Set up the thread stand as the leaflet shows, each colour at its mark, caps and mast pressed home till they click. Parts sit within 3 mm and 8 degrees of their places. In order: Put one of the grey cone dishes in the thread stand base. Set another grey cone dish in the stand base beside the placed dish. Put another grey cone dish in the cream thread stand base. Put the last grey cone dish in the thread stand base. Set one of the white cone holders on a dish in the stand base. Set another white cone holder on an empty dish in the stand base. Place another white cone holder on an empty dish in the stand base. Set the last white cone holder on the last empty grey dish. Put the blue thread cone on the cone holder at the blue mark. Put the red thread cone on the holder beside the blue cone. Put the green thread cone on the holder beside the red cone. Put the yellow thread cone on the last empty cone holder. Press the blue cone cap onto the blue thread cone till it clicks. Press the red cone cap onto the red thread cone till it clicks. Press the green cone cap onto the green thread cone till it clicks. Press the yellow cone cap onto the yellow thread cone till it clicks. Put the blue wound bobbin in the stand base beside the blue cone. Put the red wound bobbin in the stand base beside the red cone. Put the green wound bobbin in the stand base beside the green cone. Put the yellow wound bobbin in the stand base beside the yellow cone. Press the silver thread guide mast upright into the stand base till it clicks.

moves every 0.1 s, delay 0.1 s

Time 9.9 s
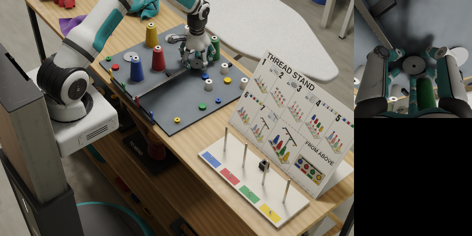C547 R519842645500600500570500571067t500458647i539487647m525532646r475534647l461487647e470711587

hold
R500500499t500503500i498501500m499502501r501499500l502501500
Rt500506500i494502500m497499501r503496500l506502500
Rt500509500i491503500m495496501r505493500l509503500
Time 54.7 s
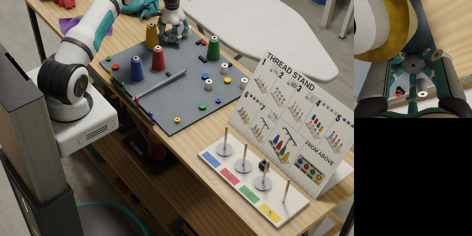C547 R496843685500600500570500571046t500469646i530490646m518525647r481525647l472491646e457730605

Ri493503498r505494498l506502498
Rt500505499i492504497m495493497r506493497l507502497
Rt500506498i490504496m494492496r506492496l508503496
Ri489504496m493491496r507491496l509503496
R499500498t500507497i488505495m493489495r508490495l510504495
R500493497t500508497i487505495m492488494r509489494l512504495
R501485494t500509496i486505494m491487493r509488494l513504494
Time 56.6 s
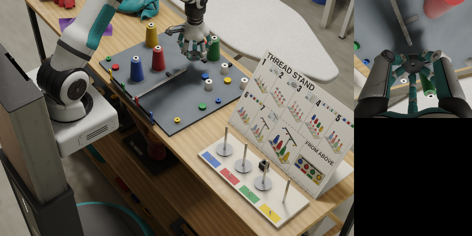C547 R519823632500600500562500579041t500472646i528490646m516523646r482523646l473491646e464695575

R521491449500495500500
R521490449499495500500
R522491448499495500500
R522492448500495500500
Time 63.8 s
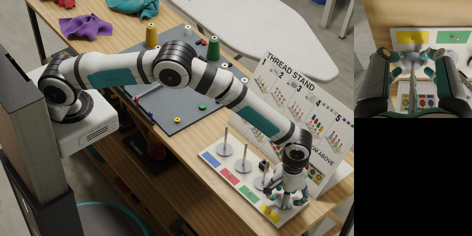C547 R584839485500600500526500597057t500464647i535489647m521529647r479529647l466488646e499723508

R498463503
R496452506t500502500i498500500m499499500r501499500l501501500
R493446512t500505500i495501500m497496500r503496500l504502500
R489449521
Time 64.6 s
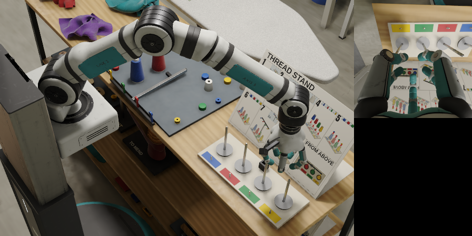C547 R578807499501600500526500597045t500469646i529491646m518525646r482525646l470490646e487700516

R477495552t500504499i494502498m496495498r503495498l505502499
R477498552t500497501i503499502m502503502r498503502l498499502
R477500552t500498501
R478501552
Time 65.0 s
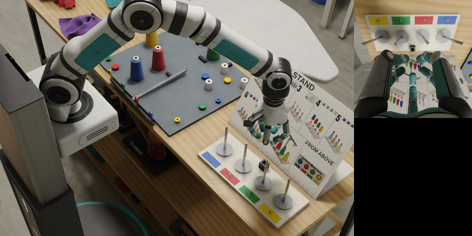C547 R568804521501600499526500597037t500473645i525492645m515521645r484521645l474492645e479691526

R479501553
R480500553
R480500553
R481500553
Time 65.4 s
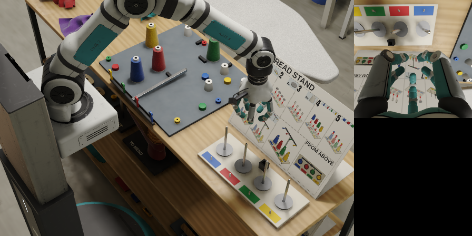C547 R558805547500600499526501597043t500470647i528491647m517524647r482524647l472491647e473686537

R482501554
R484500554
R485500554
R486500554
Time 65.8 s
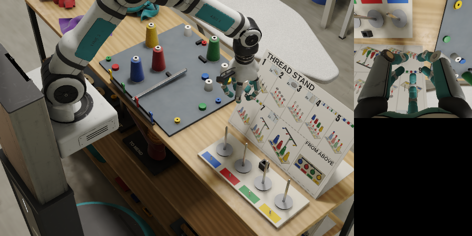C547 R551805570500600499526501597043t500470647i528491647m517524647r482524647l472491647e470685546

R488501555
R492501555
R497502555
R503504554501499500500
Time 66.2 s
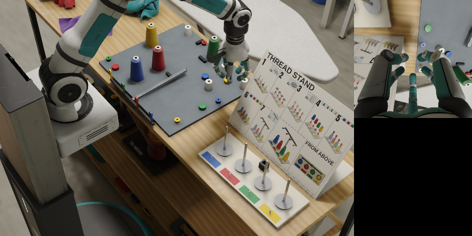C547 R547806591500600499526501597043t500470647i528491647m517524647r482524647l472491647e470688554

R512509547
R522515538
R530525524
R532533511
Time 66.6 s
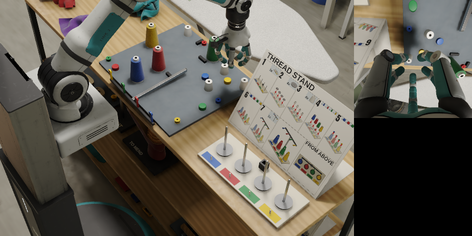C547 R553811613500600499525501597043t500470647i528491647m517524647r482524647l472491647e479702566

R525538501
R515537498
R507528497
R502517498
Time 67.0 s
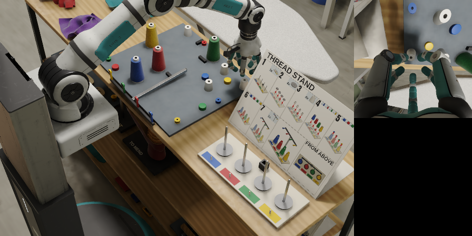C547 R563827615500600500525500597043t500470647i528491647m517524647r482524647l472491647e487715569

R500507498
hold
hold
R500499499
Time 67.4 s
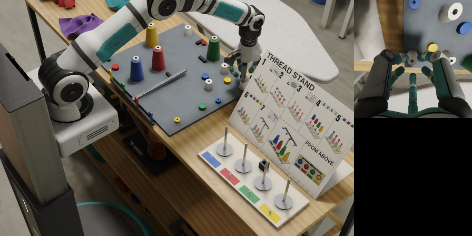C547 R563830615500600500525500597043t500470647i528491647m517524647r482524647l472491647e487716569

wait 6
R500499498
hold
R500500498
hold
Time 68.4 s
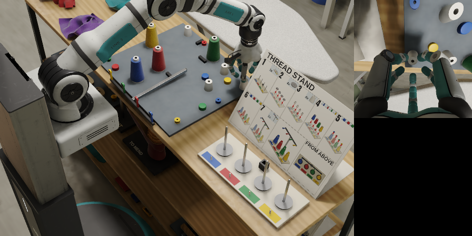C547 R563830615500600500525500597043t500470647i528491647m517524647r482524647l472491647e487716569

hold
hold
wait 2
R499506499
R499514499
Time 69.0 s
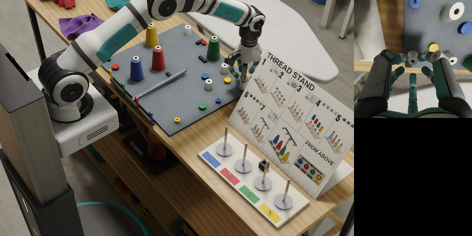C547 R563831615500600500525500597043t500470647i528491647m517524647r482524647l472491647e488716569

R499520499
R500521499
R500518499
R500511499
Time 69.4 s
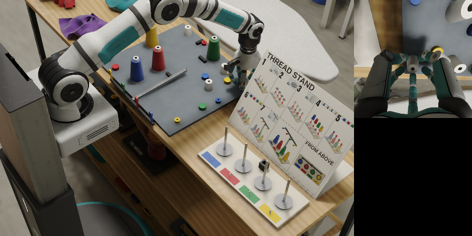C547 R563840615500600500525500597043t500470647i528491647m517524647r482524647l472491647e489720570

R499505499
hold
hold
Rt500502500i498501500m498498500r502498500l501501500
R500499499t500505500i495502500m497495500r503496500l505502500
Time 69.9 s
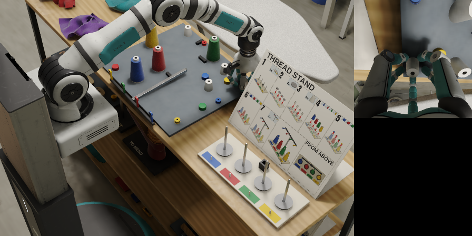C547 R563842615500600500525500597043t500470647i528491647m517524647r482524647l472491647e490722571

Rt500505500i495502500m497495500r503496500
Rt500505500i494502500m496495500r503495500l505501500
Rt500505500i494502500m496495500r504495500l505501500
Rt500505500i494502500m496495500r504495500l505502500
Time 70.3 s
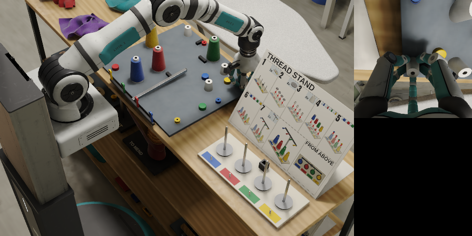C547 R563842615500600500525500597030t500477647i521493647m513518647r486519647l478493647e490722571

Rt500505500i494502500m496495500r504495500l505502500
Rt500503500i499500499m499499499r501499499l500500499
Rt500504498i492502496m495494496r505494496l507502497
Rt500508495i487504492m492489492r508489492l513504493
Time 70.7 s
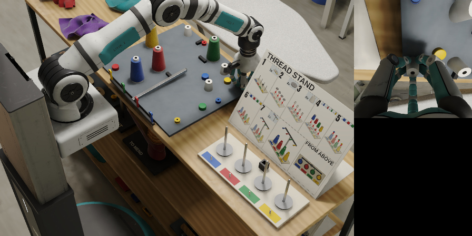C547 R563842615500600500525500597026t500479647i520494648m512517648r487517648l479493647e490722571

Rt500511494i483506490m489486490r511485490l517505491
Rt500510494m490486491r510486491
Rm490487492r510487492
Rl515505492
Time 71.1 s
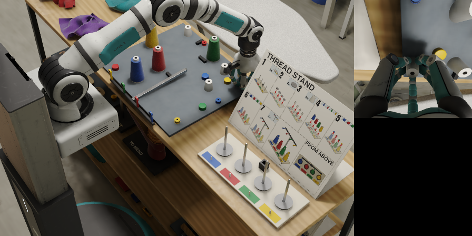C547 R563842615500600500525500597023t500480646i519494647m511515647r488516647l480493646e490722571

Ri484505492
R499497499
R499490499
R497481498
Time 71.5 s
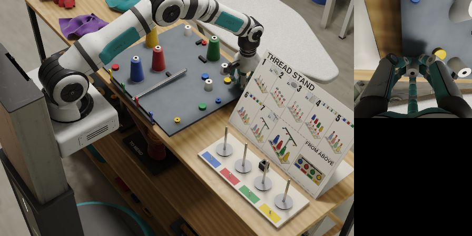C547 R563841615500600500525500597023t500480646i519494647m511515647r488516647l480494646e490722571

R485473493
R472468487
R466468477
R466471467
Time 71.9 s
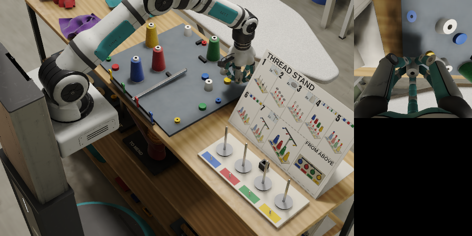C547 R556830611501600500525500597023t500480646i519494647m511515647r488516647l480494646e485711568

R471475458
R477476453
R482478450i484504491r511488491
R486479448
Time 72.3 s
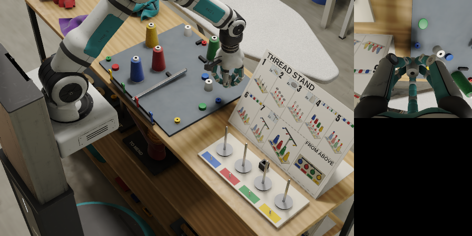C547 R544819593501600501525499597023t500480646i519494647m511515647r488516647l480494646e475693558

R490480447
R493481446t500510495r511488492l516504492
R495482446
R497483445
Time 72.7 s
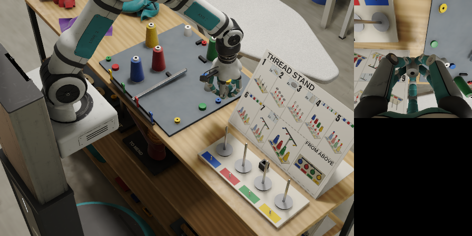C547 R540810568501600501525499597023t500480646i519494647m511515647r488516647l480493646e466682543

R498484445
R499486446
R500492450
R500498457
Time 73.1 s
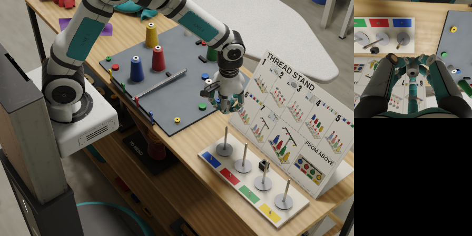C547 R540805548501600501525499597023t500480646i519494647m511515647r488516647l480493646e462678536

R501504472
R500507486
R500505495
hold
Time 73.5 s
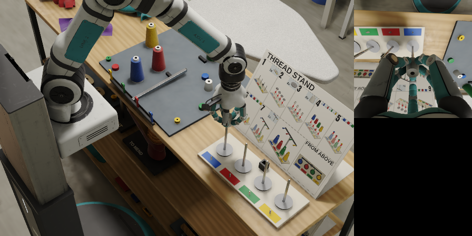C547 R540807537500600500525500597023t500480646i519494647m511515647r488516647l480493646e463679532

R499499500
hold
hold
Ri484505491m490488491l516503491
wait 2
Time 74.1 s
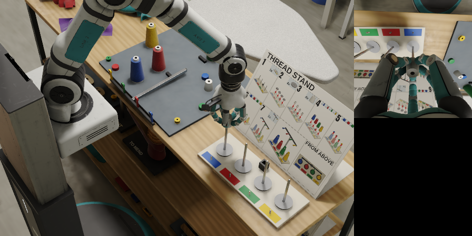C547 R540807537500600500525500597023t500480646i519494647m511515647r488516647l480493646e463679532

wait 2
R499503499
R499507499
R499511500
R499513500
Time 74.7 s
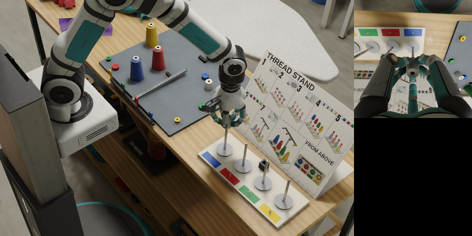C547 R540809537500600500525500597023t500480646i519494647m511515646r488516647l480493646e464679532

R499519500
R499525499
R499528499
R499528499
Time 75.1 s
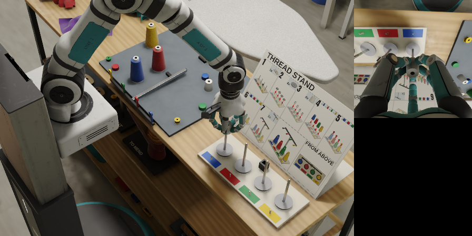C547 R541817537500600500525500597023t500480646i519494647m511515646r488516647l480493646e469682532

R499528499
R499528499
R499528499
R499526499
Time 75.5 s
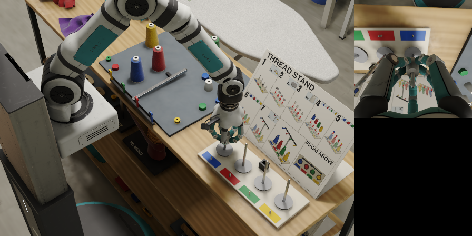C547 R541830537500600500525500597023t500480646i519494647m511515647r488516647l480493646e476688533

R499518500
R499510500
hold
R499500499
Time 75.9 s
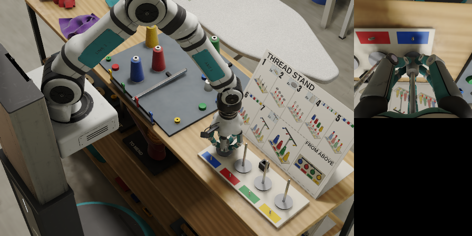C547 R540839537500600500525500597023t500480646i519494647m511515646r488516647l480493646e482693533

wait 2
Rt500507496i487503493m492491494r508491494l512502494
Rt500503499i496501498m497497498r503497498l504501498
Rt500499500i501500500m500501500r500501500l499500500
hold
Rt500499500m500501500r500501500
Ri501500500m500500499l500499500
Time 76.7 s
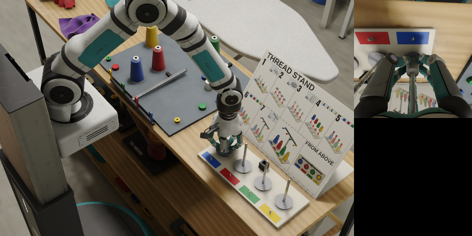C547 R540839537500600500525500597027t500478646i521494647m512517647r487518647l478493647e481693533

Rt500497499i503499499m502502499r498502499l498499499
Rt500495499i506498499m504506499r497505499l495498499
Rt500495500m504505500r497504500l495499500
Rt500497501i503499501l497499501
Ri501499501m501501501
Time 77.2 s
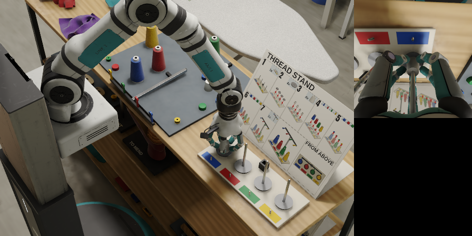C547 R540839537500600500525500597037t500473646i526492646m516521646r484521646l474492646e481693533

hold
hold
R499491500t500498500i501500499m501501500r499502500l499500500
R499481500t500497500i502499500m501502500l498499500
R499466500i502499500r499502500
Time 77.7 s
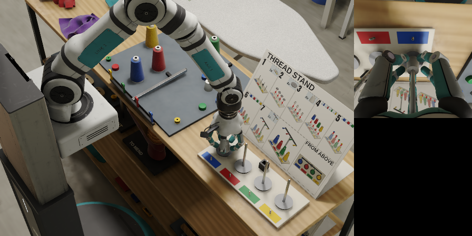C547 R541836537500600500525500597040t500472647i526491647m517522647r483523647l473491647e481692533

R499454502
R498448507i501500500l499500500
R497450515
R496458526500498501500
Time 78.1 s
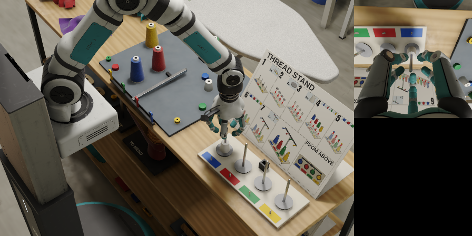C547 R540817539501600500525500597043t500470647i528491647m517524647r483524647l472491647e470683533

R495469536500496501500
R493484546500495500500
R493497551500493500500
R493508552500492500500
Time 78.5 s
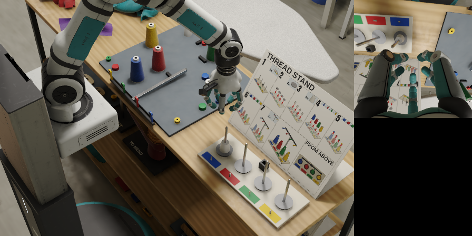C547 R537807559500600499518501598043t500470647i528491647m517524647r483524647l471491647e462679540

R493513551501491500500
R492516551501491500500
R492516551501492500500
R492517550501492500500
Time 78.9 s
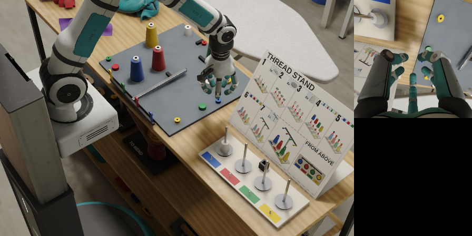C547 R535813579500600499507501600043t500470647i528491647m517524647r483524647l471491647e464682547

R493518550501492500500
R493520549501494500500
R493521547501495500500
R494521541
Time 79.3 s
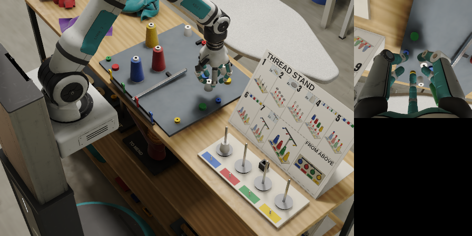C547 R532821600500600500496500600043t500470647i528491647m517524647r483524647l471491647e468688559

R495520532
R497517519
R499512508
R499506501
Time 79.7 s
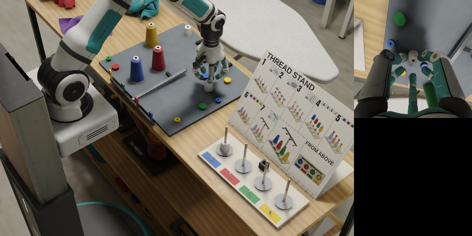C547 R530829613500600500495500600043t500470647i528491647m517524647r483524647l471491647e471695568

hold
R500499499
hold
hold
hold
